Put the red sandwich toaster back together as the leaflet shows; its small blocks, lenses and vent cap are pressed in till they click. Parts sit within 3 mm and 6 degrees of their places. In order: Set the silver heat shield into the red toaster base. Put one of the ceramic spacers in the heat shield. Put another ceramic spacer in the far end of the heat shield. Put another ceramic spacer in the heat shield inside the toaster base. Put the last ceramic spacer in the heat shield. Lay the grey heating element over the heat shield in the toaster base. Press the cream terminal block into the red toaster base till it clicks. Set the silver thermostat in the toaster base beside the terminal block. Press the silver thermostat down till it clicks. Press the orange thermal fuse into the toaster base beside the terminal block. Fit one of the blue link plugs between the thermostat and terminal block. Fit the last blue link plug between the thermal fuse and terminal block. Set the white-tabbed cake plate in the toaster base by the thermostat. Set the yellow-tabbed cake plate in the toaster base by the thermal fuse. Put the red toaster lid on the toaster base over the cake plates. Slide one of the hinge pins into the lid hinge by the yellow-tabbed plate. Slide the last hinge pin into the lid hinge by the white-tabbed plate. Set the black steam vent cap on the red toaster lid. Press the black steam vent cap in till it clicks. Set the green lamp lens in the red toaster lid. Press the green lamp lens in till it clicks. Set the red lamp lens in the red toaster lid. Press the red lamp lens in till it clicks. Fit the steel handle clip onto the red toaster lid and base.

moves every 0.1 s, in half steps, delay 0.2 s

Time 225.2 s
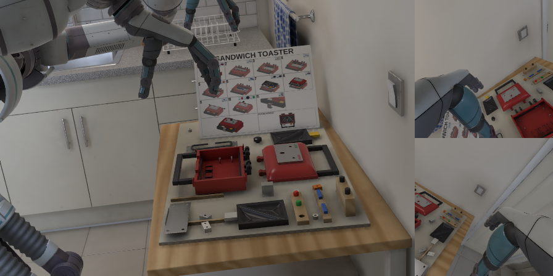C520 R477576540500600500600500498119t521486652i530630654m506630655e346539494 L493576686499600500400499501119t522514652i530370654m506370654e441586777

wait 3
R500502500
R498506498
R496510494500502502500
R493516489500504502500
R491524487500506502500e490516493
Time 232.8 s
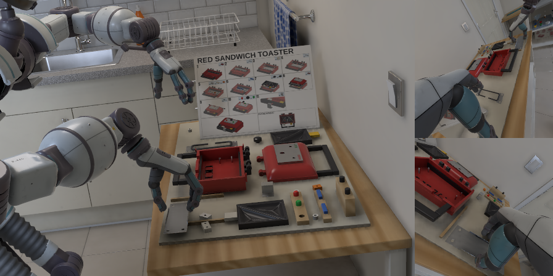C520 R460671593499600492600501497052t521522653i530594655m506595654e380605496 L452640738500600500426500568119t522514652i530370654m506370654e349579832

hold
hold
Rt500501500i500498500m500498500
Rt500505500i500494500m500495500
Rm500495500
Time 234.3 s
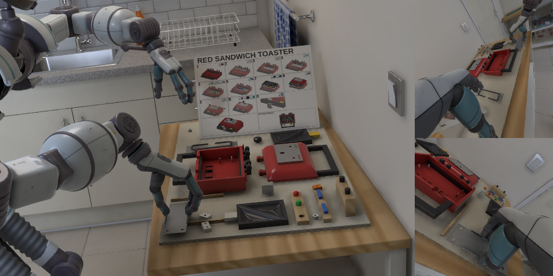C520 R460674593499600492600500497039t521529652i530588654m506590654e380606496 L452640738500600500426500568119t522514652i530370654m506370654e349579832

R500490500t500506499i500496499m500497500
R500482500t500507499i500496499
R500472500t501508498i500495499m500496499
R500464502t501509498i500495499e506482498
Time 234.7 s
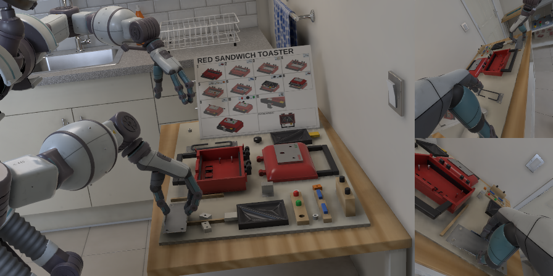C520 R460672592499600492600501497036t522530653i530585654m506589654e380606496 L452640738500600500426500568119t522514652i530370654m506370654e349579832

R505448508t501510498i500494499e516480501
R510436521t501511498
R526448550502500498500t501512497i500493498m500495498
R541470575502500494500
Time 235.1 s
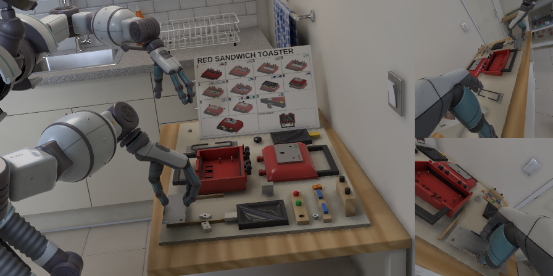C520 R460665593499600492600500496036t521530653i530585654m506589654e381602496 L452640738500600500426500568119t522514652i530370654m506370654e349580832

R548486588503500492500e596536559
R549494592503500492500e594534563
R549498592503500492500e589536567
R547500592503500492500e585538573
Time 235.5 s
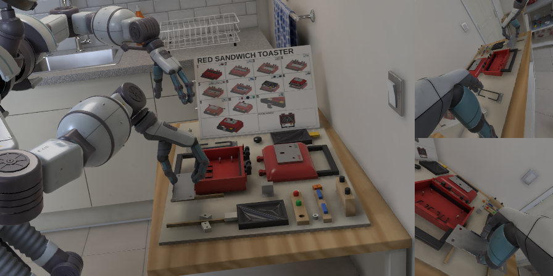C520 R468657607503600494600497496036t521530653i530585654m506589654e397607505 L452640738500600500426500568119t522514652i530370654m506370654e349580832

R547500592503500492500e579532572
R547500592505500492500e573526576
R549500590505500490500e566522577
R548500588503498490500
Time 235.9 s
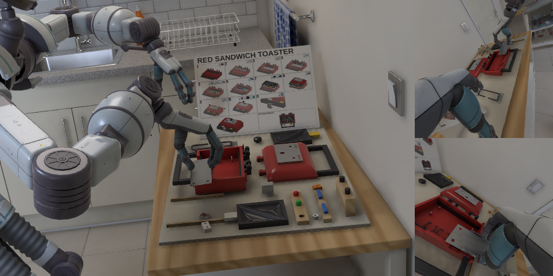C520 R479657627508600496600492496036t521530653i530585654m506589654e416614520 L452640738500600500426500568119t522514652i530370654m506370654e349579832

R544504583503498492500
R537510573505500492500
R524522548
R512530523e507514519
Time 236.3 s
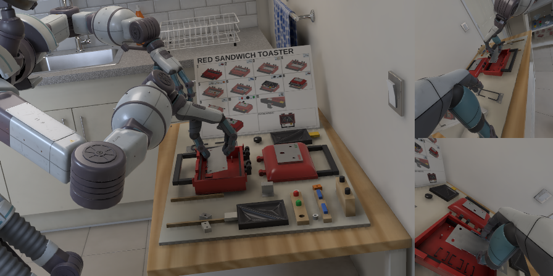C520 R490657646513599498599487497036t521530653i530585654m506589654e429619537 L452640738500600500426500568119t522514652i530370654m506370654e349579832

R504522506
hold
R498502498
hold
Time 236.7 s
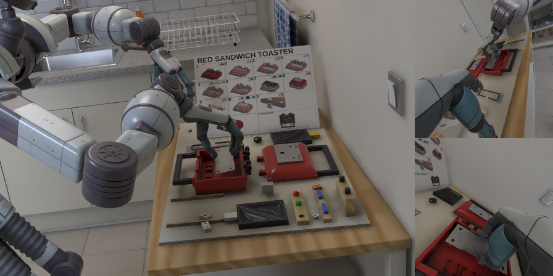C520 R493662653515599499599485496036t521530653i530585654m506589654e432623543 L452640738500600500426500568119t522514652i530370654m506370654e349579832

hold
hold
R502508498
R502516498
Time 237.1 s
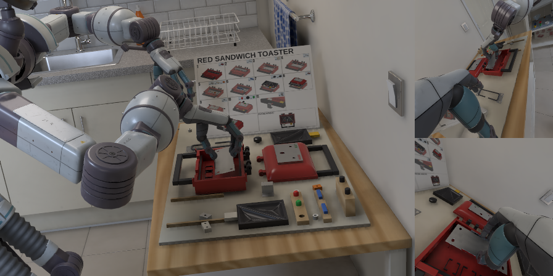C520 R493662653515599499599485496036t521530653i530585654m506589654e432623543 L452640738500600500426500568119t522514652i530370654m506370654e349579832

R502520498
R502518500502502502500
hold
R500504500500500500500
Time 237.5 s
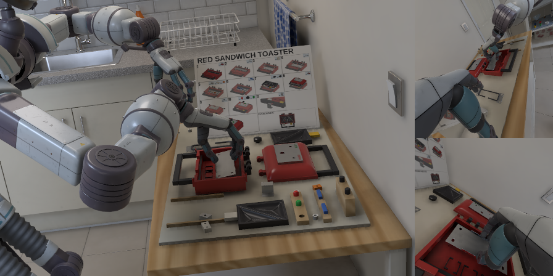C520 R494666653515599499599485496036t521530653i530585654m506589654e431624543 L452640738500600500426500568119t522514652i530370654m506370654e349579832

R500500500
hold
hold
hold
R500502500
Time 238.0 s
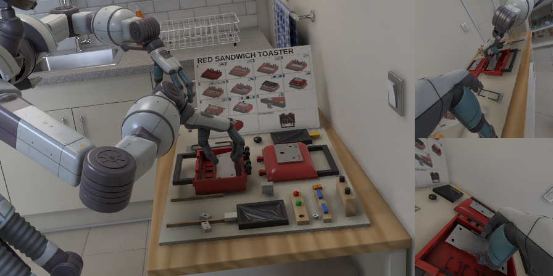C520 R494667653515599500599485495036t521530653i530585654m506589654e431625543 L452640738500600500426500568119t522514652i530370654m506370654e349579832

R498504500
R498506500
R500508500
R500508500
R500508500
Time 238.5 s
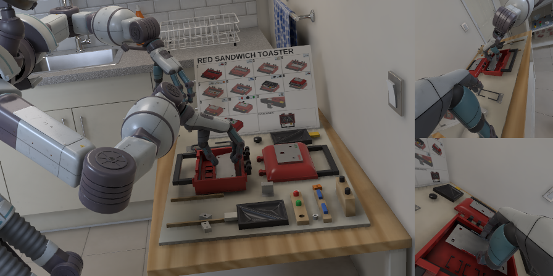C520 R493668653515599500599485496036t521530653i530585654m506589654e431626543 L452640738500600500426500568119t522514652i530370654m506370654e349579832

R500506500
R500506500
R500506500
R500506500
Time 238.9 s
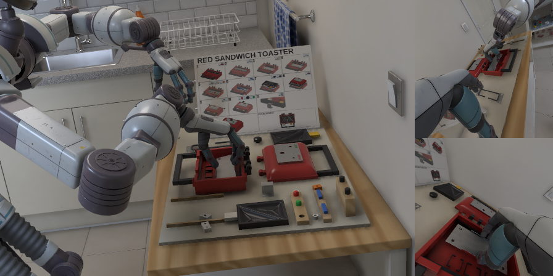C520 R493669653515599500599485496036t521530653i530585654m506589654e430627543 L452640738500600500426500568119t522514652i530370654m506370654e349579832

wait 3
Rt501511498i500494499m500496499
R498500500t501504500i500499500m500499500
R496500500t500497500i500505500m500502500e502494498
R496500500t500494500i500507500m500503500
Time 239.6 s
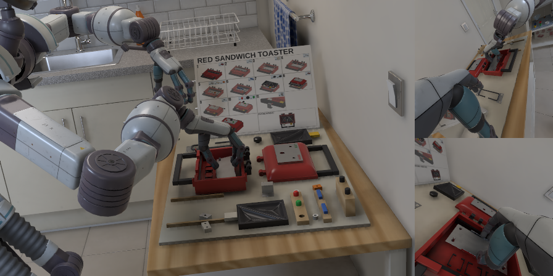C520 R493670653515599500599485496036t521530653i530585654m506589654e430627543 L452640738500600500426500568119t522514652i530370654m506370654e349579832

R496500502t500493500i500507500
hold
hold
hold
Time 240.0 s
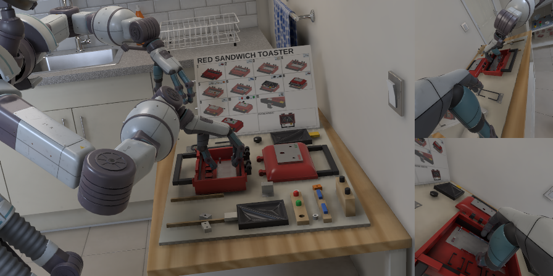C520 R493670653515599500599485495045t521525653i530591654m506592654e430627543 L452640738500600500426500568119t522514652i530370654m506370654e349579832

hold
R500476498
R500452498
R500444500e512472499
R500456502
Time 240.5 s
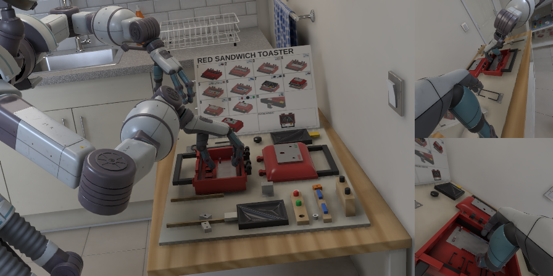C520 R493669653515599500599485496048t521524653i530593654m506592654e430626543 L452640738500600500426500568119t522514652i530370654m506370654e349579832

R500474500
hold
hold
hold
